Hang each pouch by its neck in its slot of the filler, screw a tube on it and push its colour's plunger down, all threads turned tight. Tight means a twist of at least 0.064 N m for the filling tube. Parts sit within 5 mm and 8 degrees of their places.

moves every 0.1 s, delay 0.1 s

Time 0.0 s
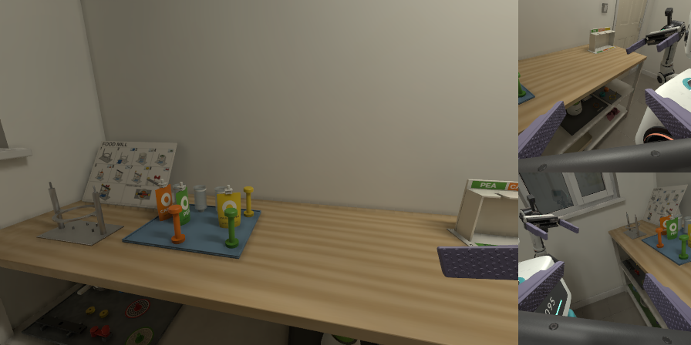C514 R534524276410524535542540581128e614579238 L448521273586534537546475415128e369569233 E522514

hold
R500498500 L500498500
R500494500e500494500 L500494500e500494500
R500488500e500488499 L500488500e500488499
R500482500e500482500 L500483500e500482500
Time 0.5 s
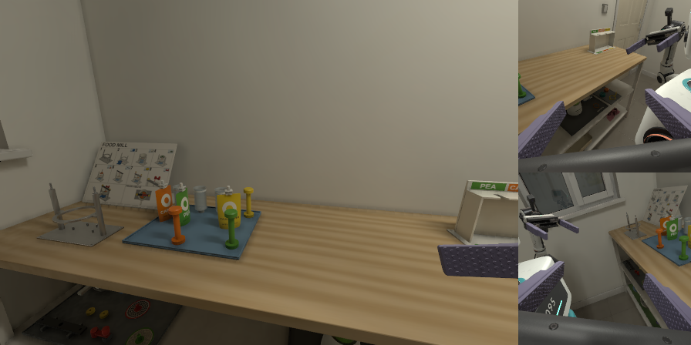C514 R534523276410524535542540581128e614579238 L448521273586534537546475415128e369569233 E522514

R500478500e500478502 L500478500e499478502
R500475500e501475502 L500474500e498474503
R500477500e501477501 L500477500e499477501
R500481500e500482500 L500482500e500482499
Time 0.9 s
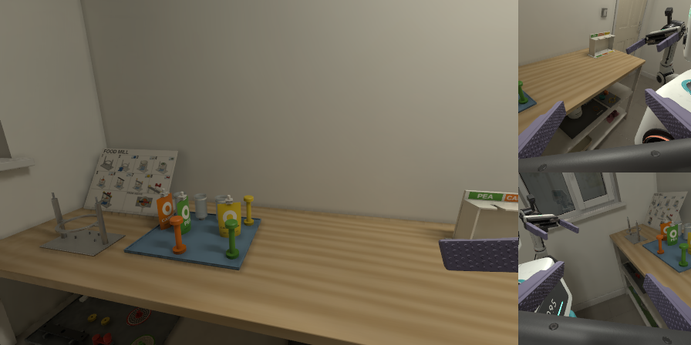C514 R534522276410524535542540581128e614577239 L448519273586534537546476415128e369567234 E522514

R500484500e499484499 L500484500e501484499
R500480500e500481500 L500480500e500480500
R500480500e500480500 L500480500e500480500
R500480500e500480500 L500480500e500480500
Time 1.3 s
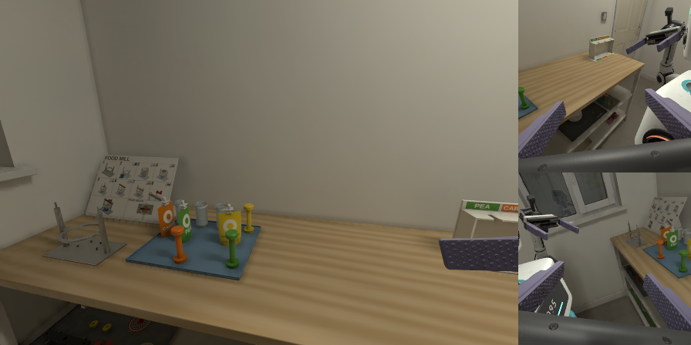C514 R534522276410524535542540581128e614577239 L448519273586534537546476415128e369567233 E522514

R500482500e500482499 L500481500e501482499
R500480500e500480500 L500480500e500480500
R500481500e500481500 L500481500e500481500
R500482500e500482500 L500482500e500482500
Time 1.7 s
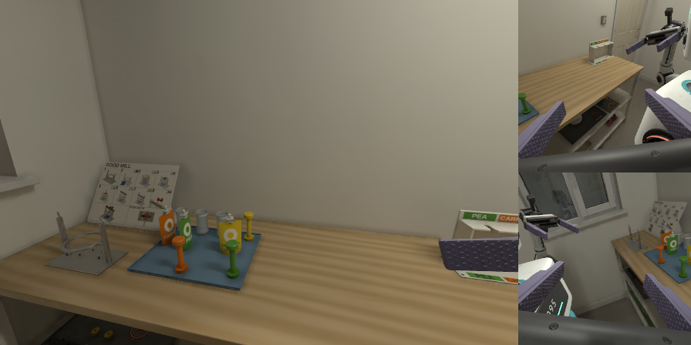C514 R534522276410524535542540581128e614577239 L448519273586534537546476415128e369567233 E522514

R500483500e500483499 L500483500e500483500
R500482500e500482500 L500482500e500482500
R500482500e500482500 L500482500e500482500
R500482500e500482500 L500482500e500483500
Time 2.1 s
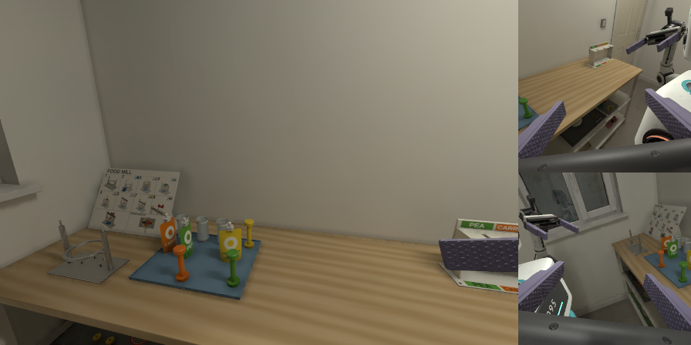C514 R534522276410524535542540581128e614577239 L448519273586534537546475415128e369567233 E522514

R500485500e499485499 L500485500e501485498
R500489500e499490497 L500490500e503490496
L500495500
hold
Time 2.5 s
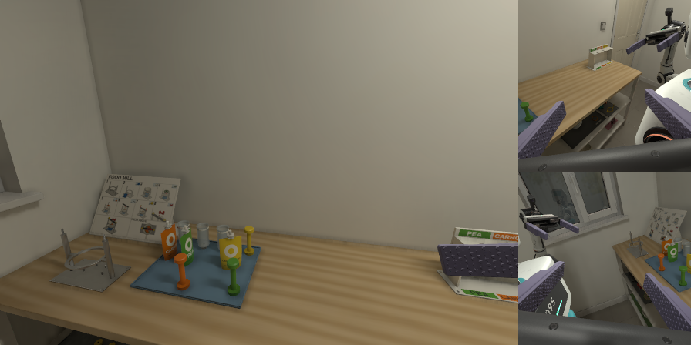C514 R534524276410524535542540581128e614579238 L448521273587534537546475415128e370569232 E522514

hold
hold
hold
B502500503
B507500512
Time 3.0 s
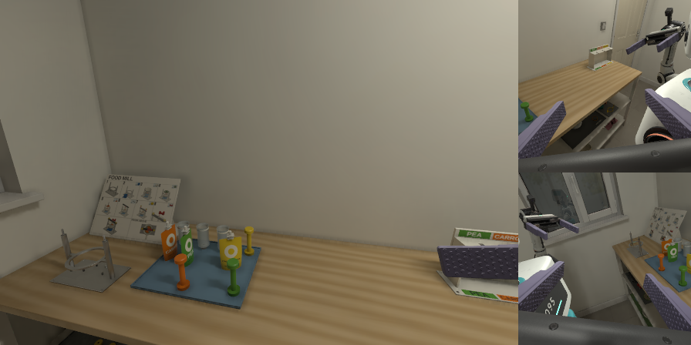C514 R534524276410524535542540581128e614579239 L448521273586534537546476415128e369569232 E522514

B516500525
L500500501 B525501539
B533502552
R499500502 B539502561
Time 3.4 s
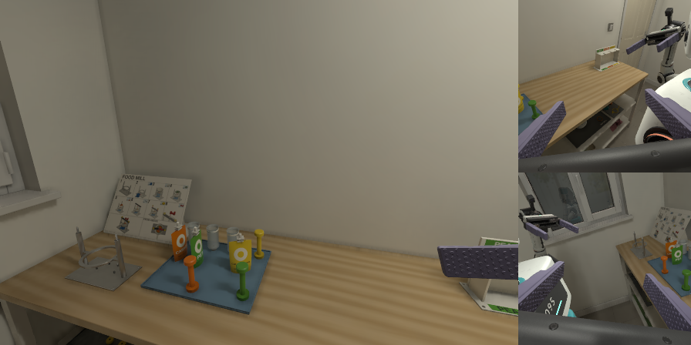C514 R534524276410524536543540581128e614579243 L448521273586534537546476415128e370569232 E522514

B543502568
B545503572
B545503572
B544503570
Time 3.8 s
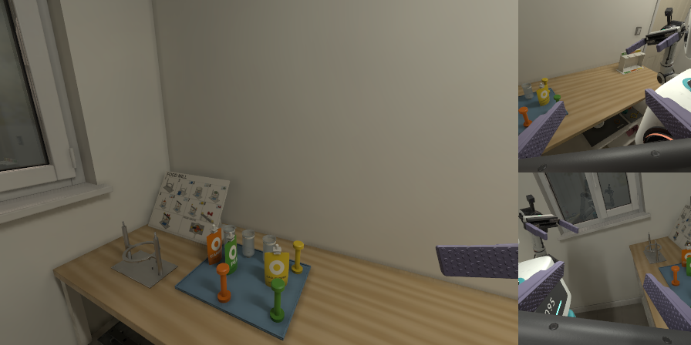C514 R534524276410524535542540581128e614579239 L448521273586534537546476415128e369569233 E522514

L499500499 B541503565
B536502558
B529502548
L500500499 B521501535
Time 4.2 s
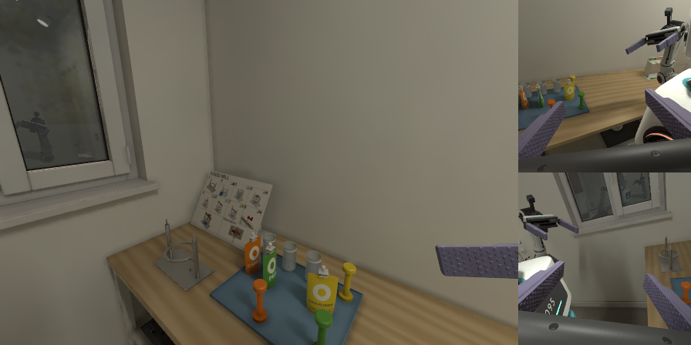C515 R534524276410524535542540581128e614579238 L448521273586534537546475415128e369569232 E522514

B513500521
B505500510
R501500498 L501499499 B501500513
B501500528
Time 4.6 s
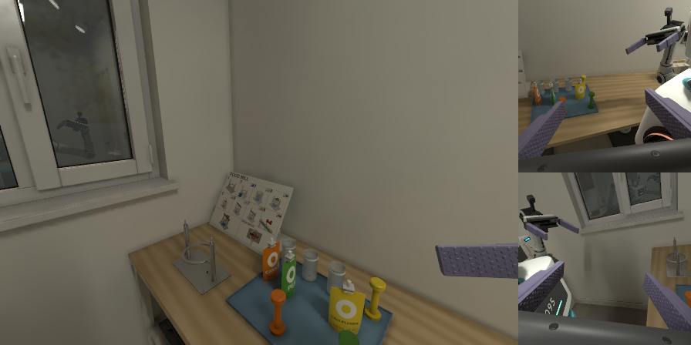C515 R534524276410524535542540581128e613579239 L448521273586534537546475415128e369569231 E522514

L499500500 B502500546
B503500556
B503500556
R499499500 B503500547
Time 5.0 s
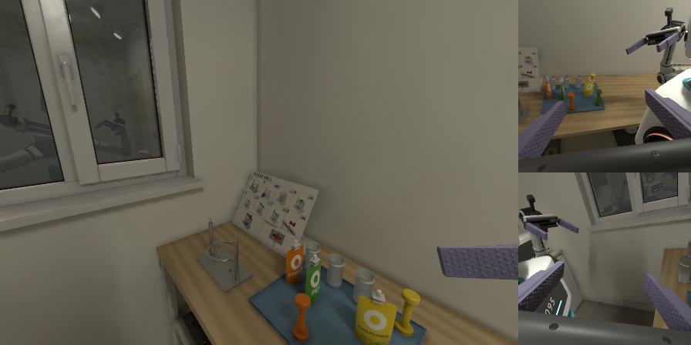C514 R534524276410524535542540581128e613579241 L448521273586534537546475415128e369569230 E522514

B502500532
R501500500 B501500514
L501500500
hold
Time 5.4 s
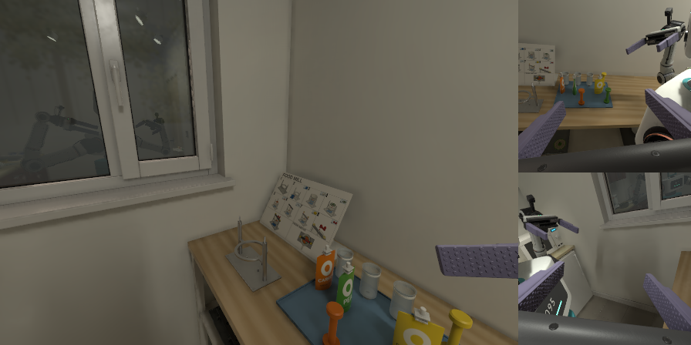C514 R534524276410524535542540581128e614579238 L448521273586534537546475415128e370569232 E522514

hold
hold
E498501
E484505
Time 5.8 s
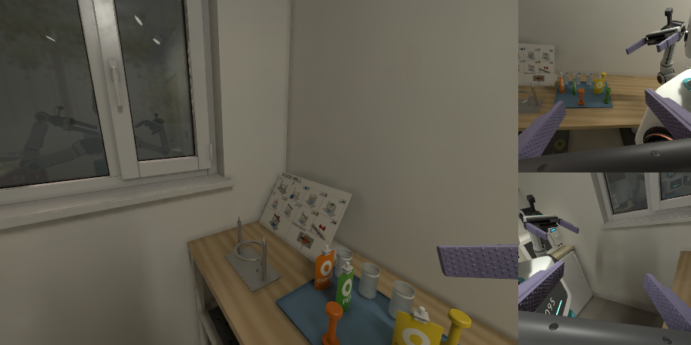C515 R534524276410524535542540581128e614579238 L448521273586534537546475415128e369569232 E522515

E458514
E424525
E393535
E370543
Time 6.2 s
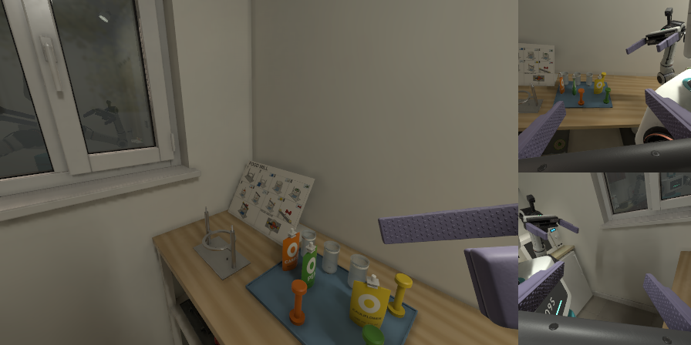C520 R520521283403524510519540590128e607577268 L438519257573534559567475430128e373567197 E507520

E358547
E357547
E369543
E393535
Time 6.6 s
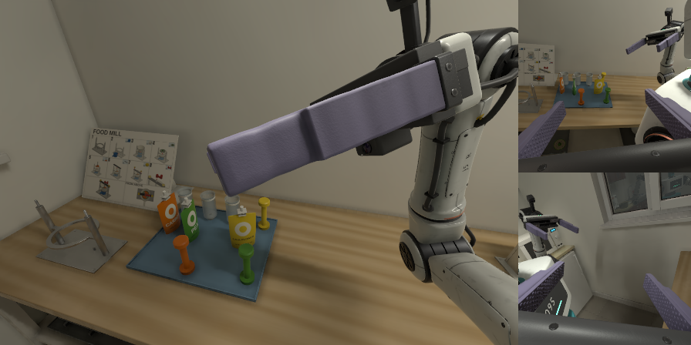C531 R484517284415524452464540584128e563572323 L432514216526534590595475482128e413562129 E472531

E426524
hold
hold
hold
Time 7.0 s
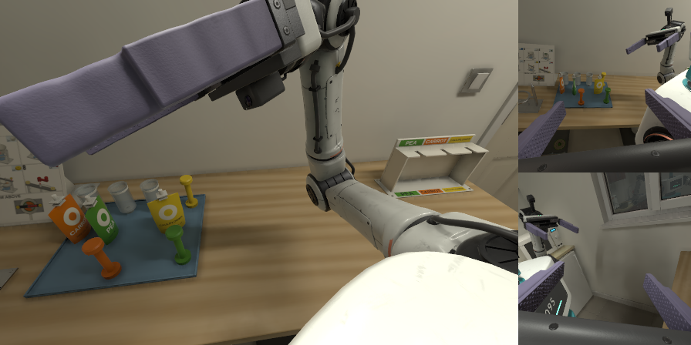C536 R470515279430524433444540573128e538570336 L437513200503534594597475506128e441560111 E457536

hold
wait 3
R497503503501501500460
R493507506501503499460
R486512512502506498460
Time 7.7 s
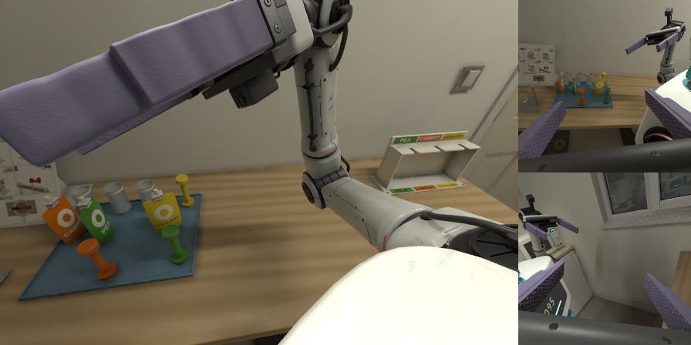C536 R469516280430525433444539573128e538571336 L437513200502534594597475507128e441560111 E457536

R480518518504509498460
R473525524506513497460
R468530529507515497460
R466532532507516496461e505506498
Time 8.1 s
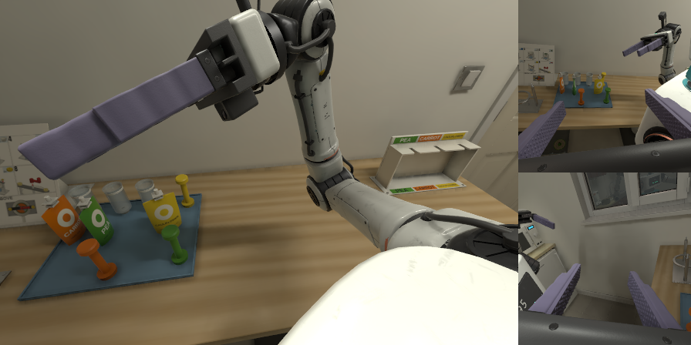C536 R459525288421532447458536583055e541573336 L437513200502534594597476507128e441560111 E457536

R465533534507517496500
R464534534508517496500
R465534534508518496500
R465533534508518496500
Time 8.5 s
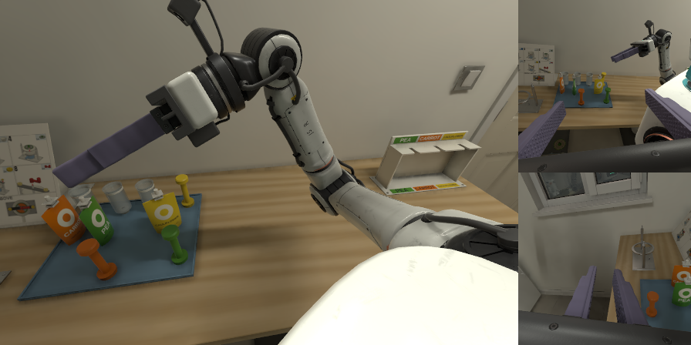C536 R444540303414541471482528594027e542574335 L437512200502534594597476507128e441560111 E457536

R466533534508517496500
R466532534507517497500
R466532534507518497500e482507493
R466532534508518496500e478507492
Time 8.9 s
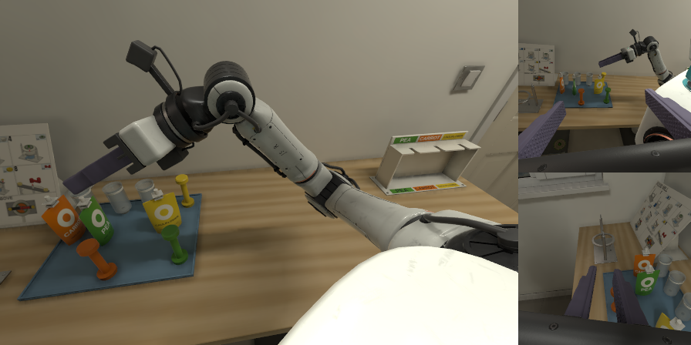C536 R429554318412548499509517598027e536577333 L437512200502534594597476507128e441560111 E457536

R467532533508517496500
R470531531507516497500
R473530528506514497500
R479526522505511498500
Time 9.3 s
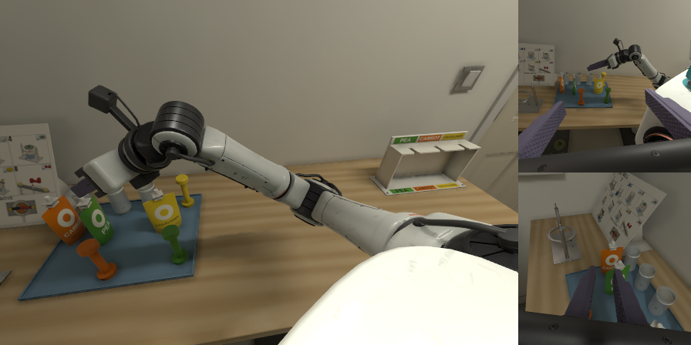C536 R415569332418552525533505594027e527579329 L437513200502534594597476507128e441560111 E457536

R485520515504508499500
R492514508502505499500
R496509503501503500500
hold
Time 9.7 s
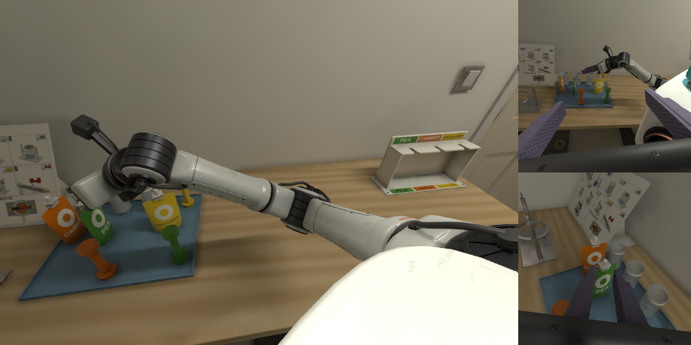C536 R410576338423552536542500591027e524580327 L437513200502534594597476507128e441560111 E457536

R500501500500500500500
hold
R500500501
R499501501
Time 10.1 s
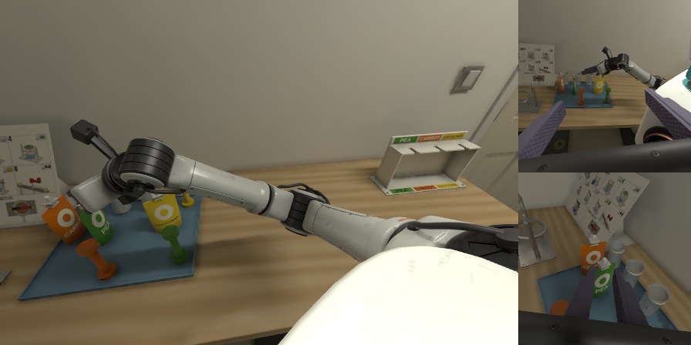C536 R409577338423552537543500590027e524581327 L437513200502534594597475507128e441560111 E457536

R495504503
R490508505
R481514509
R474519512
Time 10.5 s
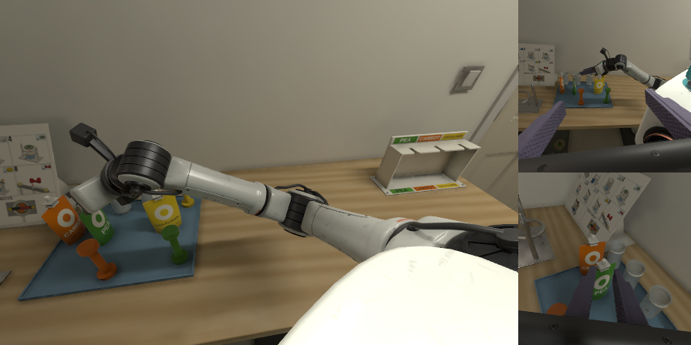C536 R405581341423552537543500590027e522581326 L437513200502534594597476507128e441560111 E457536

R471519513
R472515512
R477510511
R482506509
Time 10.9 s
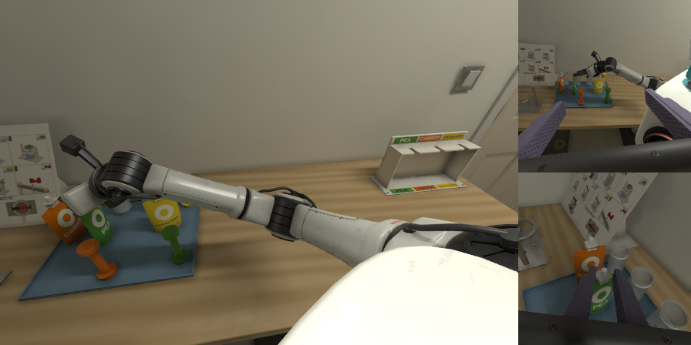C536 R393588347423552537543500590027e515580323 L437513200502534594597476507128e441560111 E457536

R488504505
R494502502
R498500501
hold
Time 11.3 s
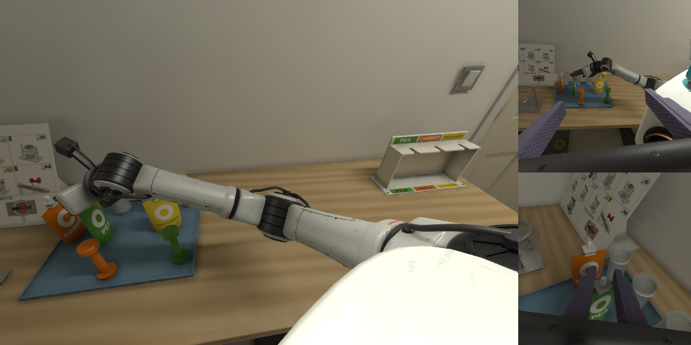C536 R389589348423552537543500590027e512579322 L437513200502534594597475507128e441560111 E457536

hold
R500500500500500500497
hold
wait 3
R500500500500500500497
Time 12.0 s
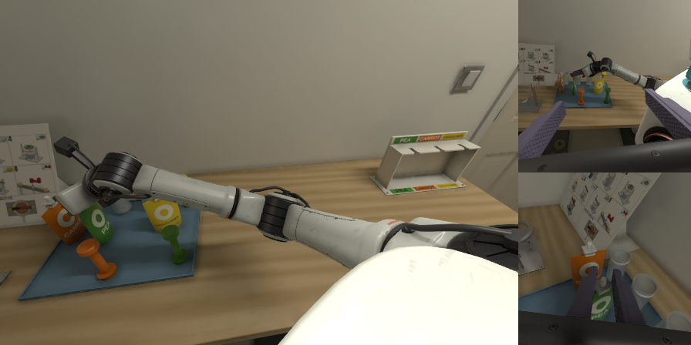C536 R389589348423552537543500590024e512579322 L437513200502534594597475507128e441560111 E457536

hold
R500500500500500500497
hold
R500500500500500500497
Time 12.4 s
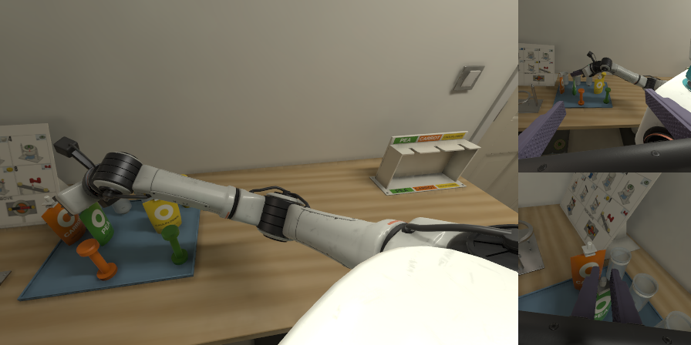C536 R389589348423552537543500590018e512579322 L437513200502534594597475507128e441560111 E457536

hold
R500500500500500500497
hold
R500500500500500500497
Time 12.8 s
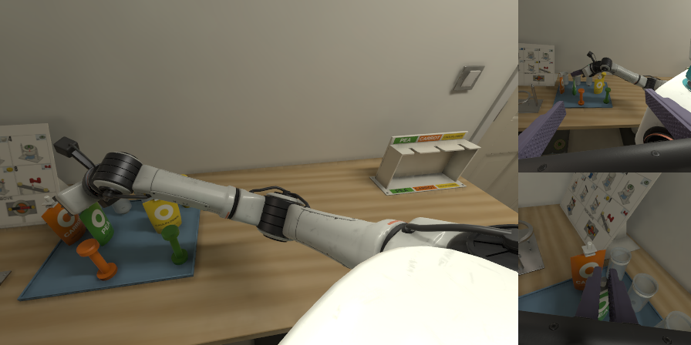C536 R389589348423552537543500590012e512579322 L437513200502534594597475507128e441560111 E457536

hold
hold
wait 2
R500497500500500500497
R500493500
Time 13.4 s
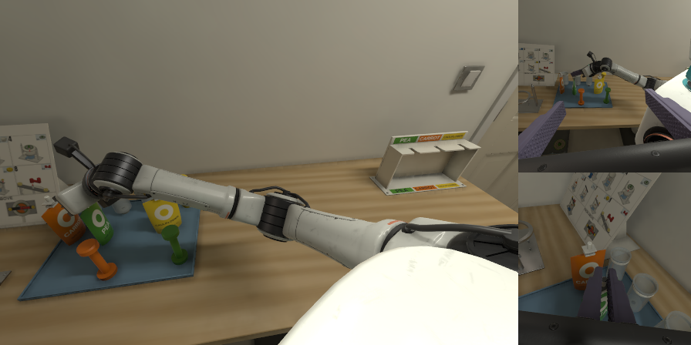C536 R390589348423552537543500590008e512579322 L437513200502534594597475507128e441560111 E457536

R500484500500501500500
R501476500500502500500
R500465500500504500500e491479507
R500457501500506500500e489468510
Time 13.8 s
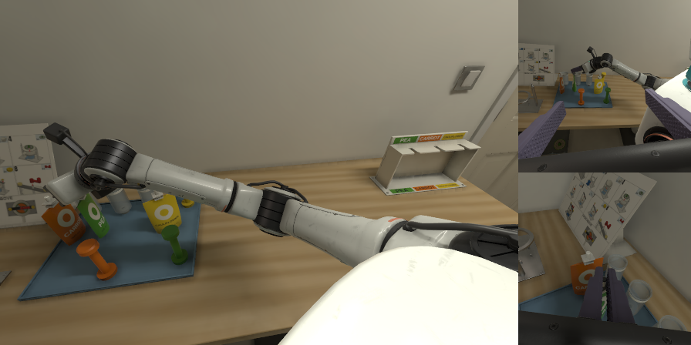C536 R390578348424552539546500589007e509573324 L437512200502534594597476507128e441560111 E457536

R501451502500507500500e488459511
R501448502500508500500e488454509
R502447502500508500500e485454504
R503448501500508500500e487454501
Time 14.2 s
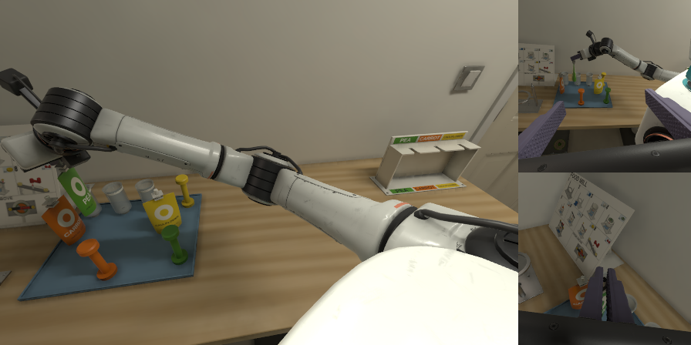C536 R390556349429552548556500583006e504555327 L437513200502534594597476507128e441560111 E457536

R508453503500508500500e492457501
R515460505500508500500
R526471508500509500500
R535480510500509500500
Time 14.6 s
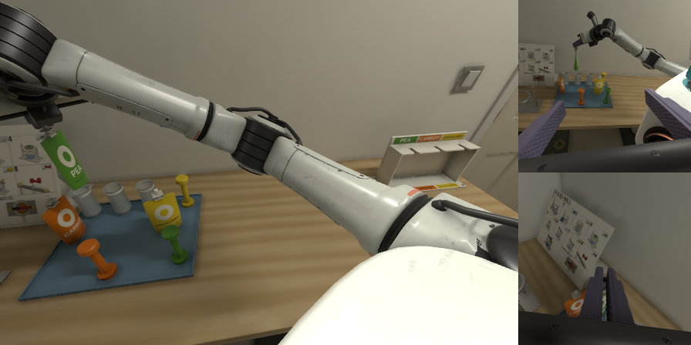C536 R397538351436552557566500575006e503541328 L437513200502534594597475507128e442560111 E457536

R544489512500508500500
R551496513500508500500e534496520
R554501514500509500500e537494520
R555501514500509499500e541489518
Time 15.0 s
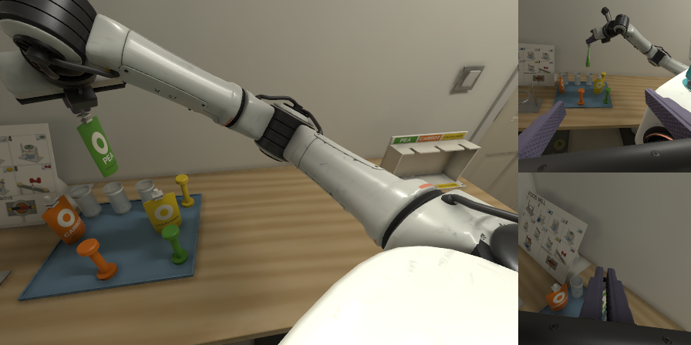C536 R418535356443551565575500566006e516539336 L437513200502534594597475507128e441560111 E457536

R555501513499509499500e540491515
R555501513499509499500e541489512
R555501513500509500500e542492510
R555501514500509500500e540497507
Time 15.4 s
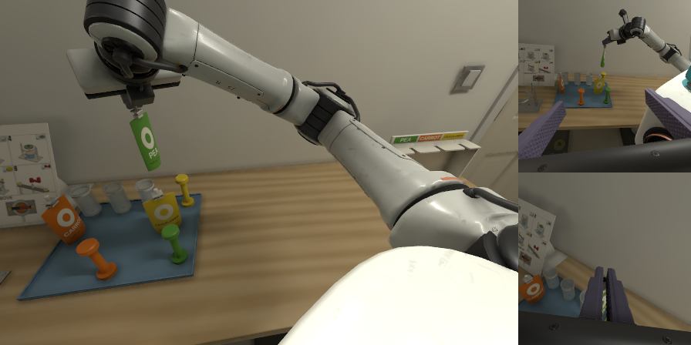C536 R443535362453551572583500555006e535535342 L437512200502534594597475507128e441560111 E457536

R554501514499508499500e542493504
R555500513499508499500e544494502
R556500512500509499500e542499500
R555501513500509499500e539501497
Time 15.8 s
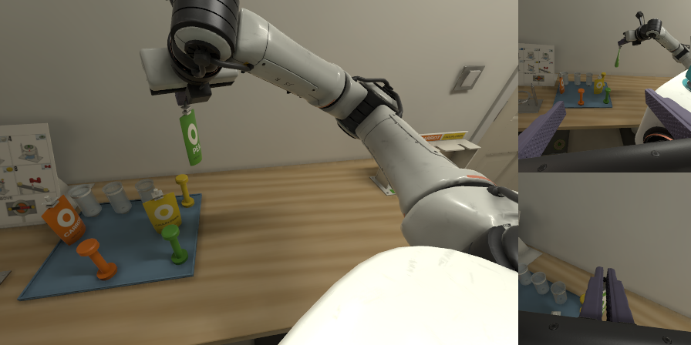C536 R467535367462552577590500544006e554534343 L437513200502534594597475507128e441560111 E457536

R554500513500509500500
R554500513499509500500
R555500513499509500500
R555501513500509499500
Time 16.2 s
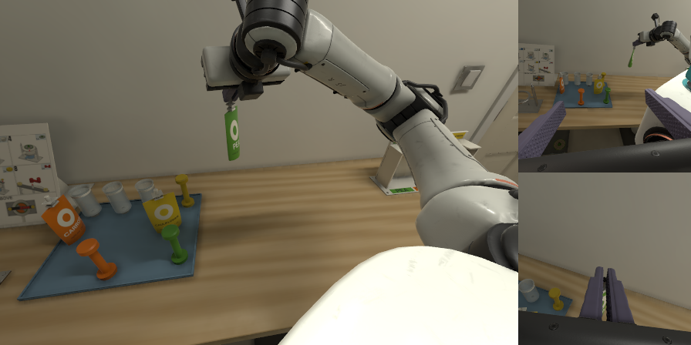C536 R491535373472552581595501532006e573535339 L437512200502534594597475507128e441560111 E457536

R555501513500509499500
R555500512500509500500
R555500512500509500500
R554500512500509500500
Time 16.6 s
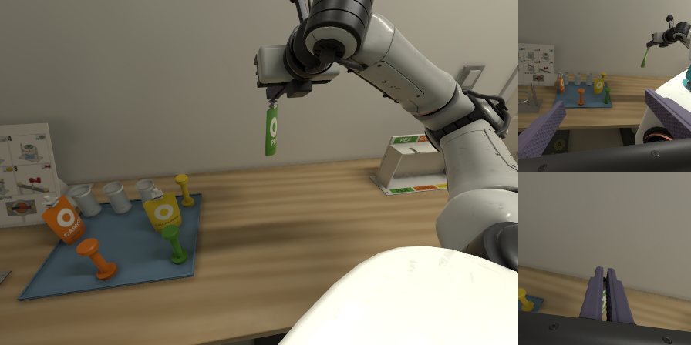C536 R516535378483551584598500519006e592537330 L437512200502534594597475507128e441560111 E457536

R554503511500509499500
R554506509500508499500
R553511507500508500500
R552516505499509500500
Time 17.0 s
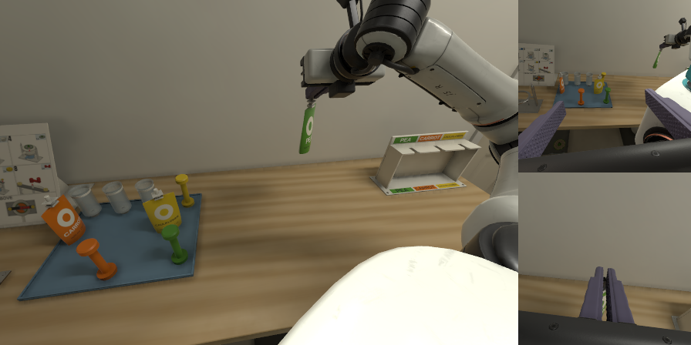C536 R539538382494552586600500507006e609537313 L437512200502534594597475507128e441560111 E457536

R551519503500509500500
R550522502500509500500e528502453
R551523501500509500500e522503454
R551524501500509500500e517503456
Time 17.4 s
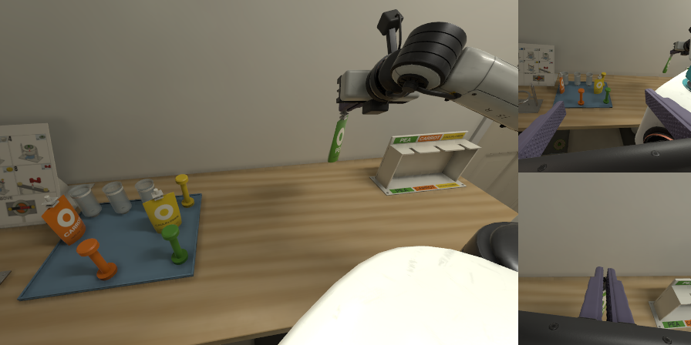C536 R562547383506552586600500493006e621538293 L437513200502534594597475507128e441560111 E457536

R551524500500509500500
R550524500500508500500
R550524501500508500500
R551524501499509500500
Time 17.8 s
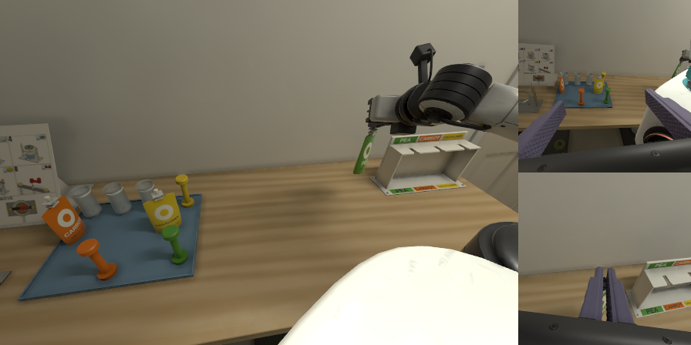C536 R584558383516551584598500481006e626539275 L437513200502534594597475507128e441560111 E457536

R551524500499509500500
R550524500500509500500e502506477
R550523500500509500500e500508481 Le499501500
R550523501500508500500e499508485
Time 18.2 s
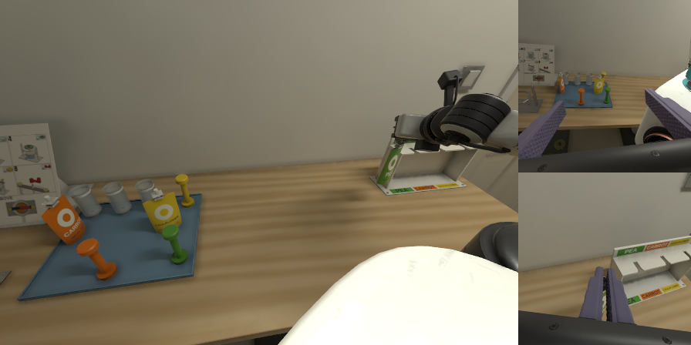C536 R607569383528552581595500467006e626541264 L437512200502534594597475507128e441560111 E457536

R550524501500508500500
R548524501500509500500
R542521503500508500500
R534517507500506499500
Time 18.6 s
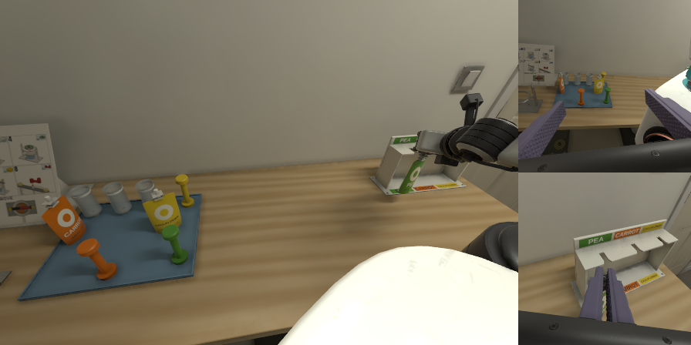C536 R628579384537552577590501456006e626544260 L437513200502534594597475507128e441560111 E457536

R525513509500504499500
R516509509500503500500
R507505508
R501501506
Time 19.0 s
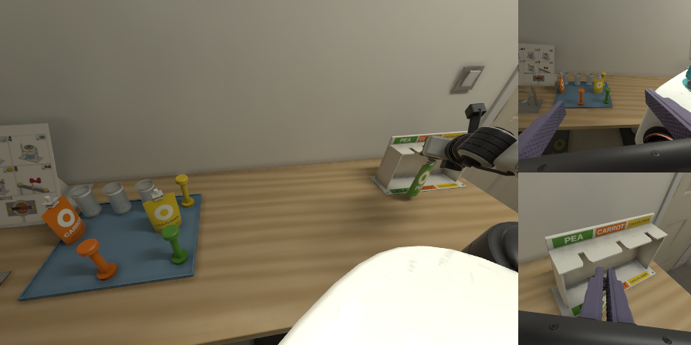C536 R635583388541552575588500452006e626545264 L437513200502534594597475507128e441560111 E457536

R500500503
hold
hold
R498500506
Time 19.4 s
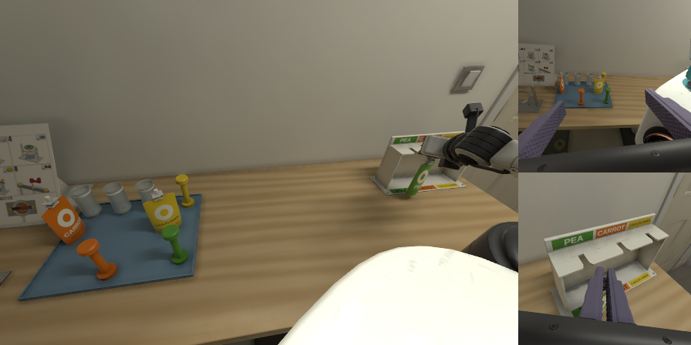C536 R636583388541552575588500452006e626545265 L437513200502534594597475507128e441560111 E457536

R497500511
R498501513
R498501512
R498500511
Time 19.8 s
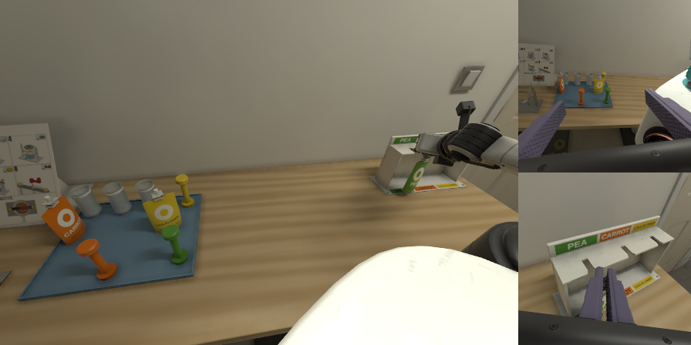C536 R634584394541552575588500452006e626545270 L437513200502534594597475507128e441560111 E457536

R498500510
R499500509
R499500508
R499501506
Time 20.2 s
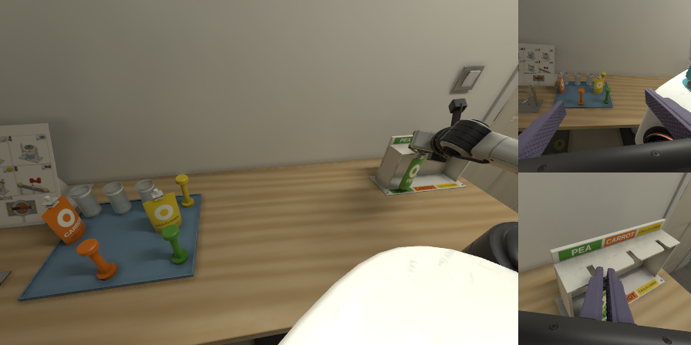C536 R634584398541552575588500452006e625545274 L437513200502534594597475507128e441560111 E457536

R500502504
R500502503
R499502503
R499501506
